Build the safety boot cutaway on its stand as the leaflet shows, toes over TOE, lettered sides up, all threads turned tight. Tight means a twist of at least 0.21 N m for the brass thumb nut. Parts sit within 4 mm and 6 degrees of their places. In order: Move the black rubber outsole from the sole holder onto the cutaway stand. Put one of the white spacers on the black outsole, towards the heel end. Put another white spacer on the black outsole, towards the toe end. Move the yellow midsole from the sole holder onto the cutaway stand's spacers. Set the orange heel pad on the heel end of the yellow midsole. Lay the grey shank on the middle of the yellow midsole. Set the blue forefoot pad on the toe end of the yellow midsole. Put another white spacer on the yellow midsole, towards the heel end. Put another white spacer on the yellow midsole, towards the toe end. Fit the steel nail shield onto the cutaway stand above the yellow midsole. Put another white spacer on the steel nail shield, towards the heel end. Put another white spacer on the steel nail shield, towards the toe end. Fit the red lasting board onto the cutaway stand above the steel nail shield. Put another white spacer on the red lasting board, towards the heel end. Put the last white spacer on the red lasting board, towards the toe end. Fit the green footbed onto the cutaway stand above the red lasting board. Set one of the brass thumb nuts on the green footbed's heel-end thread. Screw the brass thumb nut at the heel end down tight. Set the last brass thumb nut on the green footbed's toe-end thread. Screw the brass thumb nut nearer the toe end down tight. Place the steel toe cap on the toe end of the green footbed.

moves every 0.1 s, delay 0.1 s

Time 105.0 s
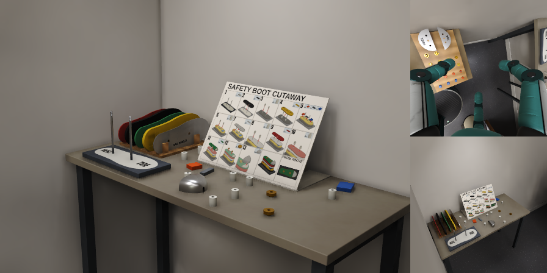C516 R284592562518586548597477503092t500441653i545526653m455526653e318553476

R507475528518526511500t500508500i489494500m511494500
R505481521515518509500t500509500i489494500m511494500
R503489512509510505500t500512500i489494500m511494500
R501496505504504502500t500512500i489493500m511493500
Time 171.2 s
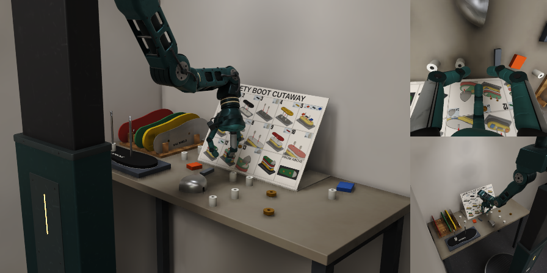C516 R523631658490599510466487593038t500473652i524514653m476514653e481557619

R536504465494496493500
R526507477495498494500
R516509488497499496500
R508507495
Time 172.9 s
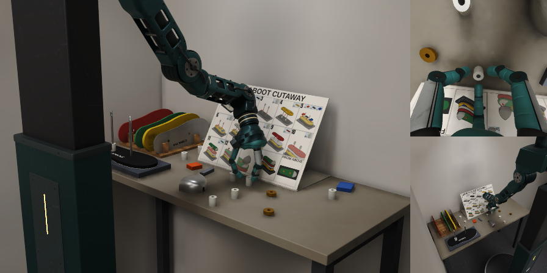C516 R539642643500600500459500591038t500473652i524514653m476514653e489554619

R500502500
hold
hold
R500500500t500503500i497499500m503498500
Rt500505500i496497500m505497500
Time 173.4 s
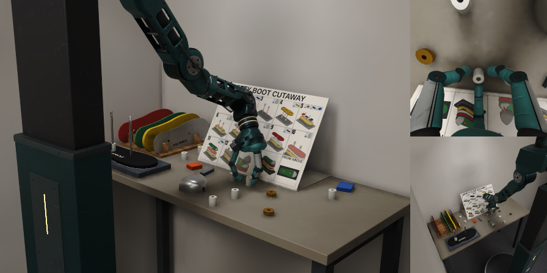C516 R539644643500600500459500591038t500473652i524514653m476514653e490553620

Rt500505500m505497500
Rt500505500i495497500m505497500
Rt500505500i495497500m505497500
Rt500505500i495497500m505497500
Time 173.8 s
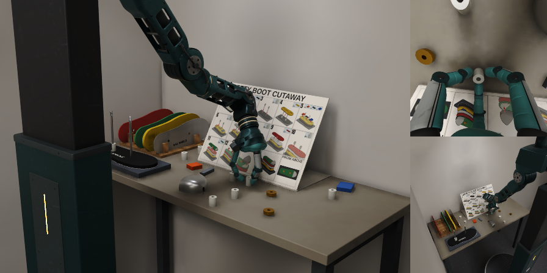C516 R539644643500600500459500591027t500479652i519511653m481511653e490553620

Rt500505500i495497500m505497500
Rt500505500i495497500m506497499
Rt500503498i496498497m505497497
Rt500507496i491495494m510494494
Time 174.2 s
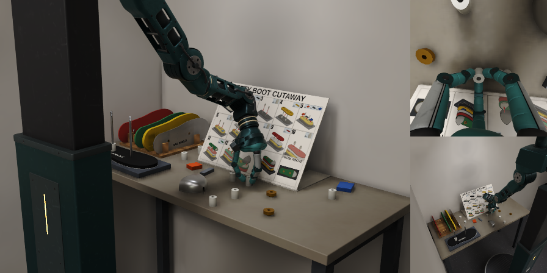C516 R539644643500600500459500591018t500483653i515509654m485509654e490553620

Rt500511494i486492491m515492491
hold
R500498500
R500492500
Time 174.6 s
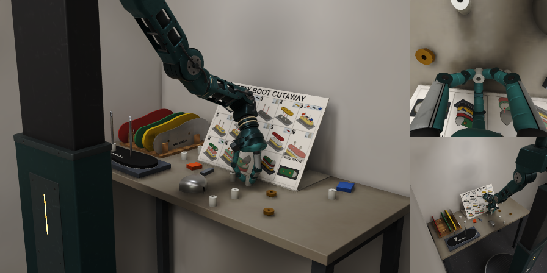C516 R539644643500600500459500591016t500484652i514508652m486508652e490553620

R500484500
R499477501500499500500
R496474502500497500500
R487474508500493501500
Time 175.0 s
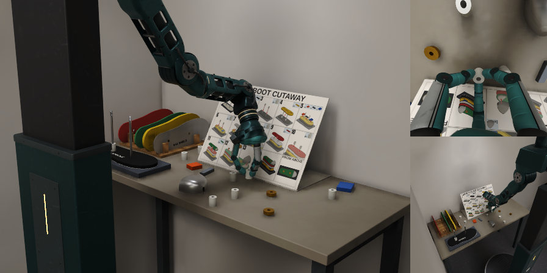C516 R539637643500600500458500591016t500484652i514508652m486508652e487555618

R478477515500488501500
R465480523500482502500
R456482528500476502500
R450483531500473502500
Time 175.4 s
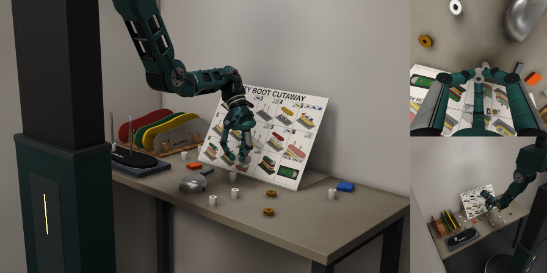C516 R528627650498600500441499581016t500484652i514508652m486508652e478560615

R449484531499471502500
R448483529499471502500
R448482528500471502500
R449480527500471502500
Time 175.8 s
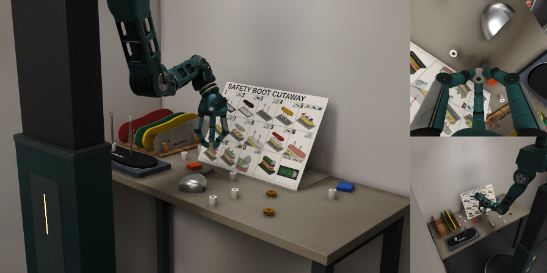C516 R507620662497600498414498551016t500484652i514508652m486508652e467563613

R449478526500470502500
R449477524500471502500
R448475523500471502500
R449474523500472501500
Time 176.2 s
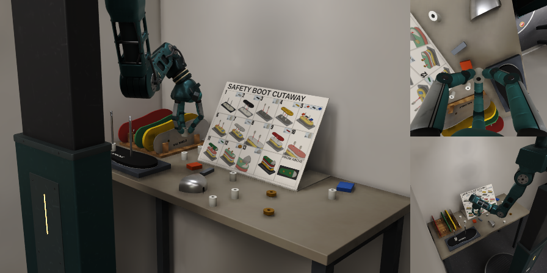C516 R489612671496600496401497516016t500484652i514508652m486508652e460564613

R449472522501472501500
R449472520502473501500
R449472518502473501500
R449472517502474500500
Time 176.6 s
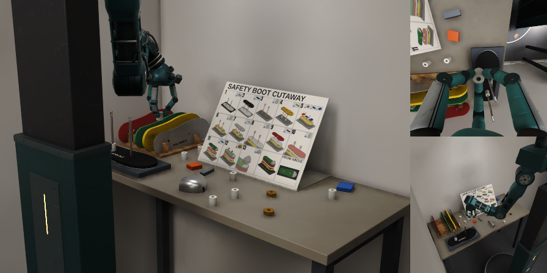C516 R468601680498600496403497477016t500484652i514508652m486508652e453563616

R451474516502475500500i488492494m513492493
R458482514502479500500
R467490511502484500500
R478499507502490500500i488492493
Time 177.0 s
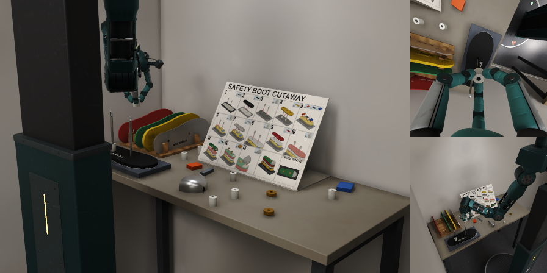C516 R446591687500600498418499442016t500484652i514508652m486508652e447561620

R488506504502494500500
R496507501
hold
Ri488492494
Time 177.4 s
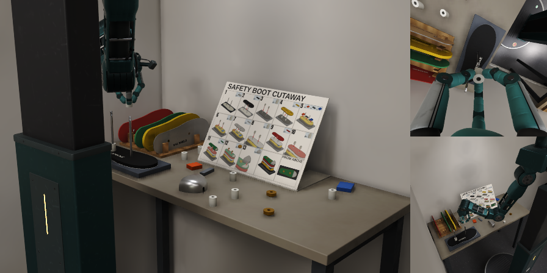C516 R442592689500600500423500436016t500484652i514508652m486508652e445561620

Ri488492494
Ri488492494
R500500500i488491493
Ri488491493
Ri488491493
Ri488491493
Ri488491493
R500502500i488491493
